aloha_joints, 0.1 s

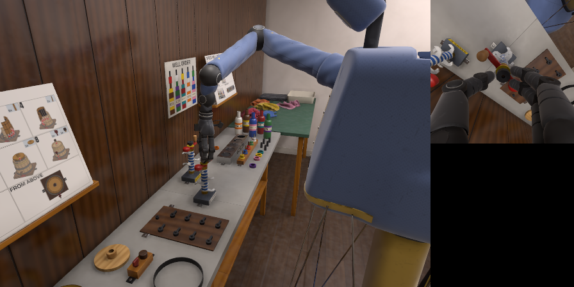R joints 110 22 -112 117 -67 8 44, 649 7 228, 5 5 -100, -77 64 0, 30, tips 0 -27 177, 15 25 178, -15 26 179. Torso joints 749. Base. Camera 10 971 736, 48 -80 -36, -86 -51 -1
[1.927, 0.380, -1.948, 2.047, -1.163, 0.132, 0.763, 0.20, 0.000, -0.027, 0.177, 0.015, 0.025, 0.178, -0.015, 0.026, 0.179, 0.749, 0.000, 0.000, 0.000]

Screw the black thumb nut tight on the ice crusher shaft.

[1.938, 0.408, -1.971, 2.054, -1.097, 0.142, 0.385, 0.20, 0.000, -0.027, 0.176, 0.015, 0.026, 0.178, -0.015, 0.026, 0.179, 0.749, 0.000, 0.000, 0.000]
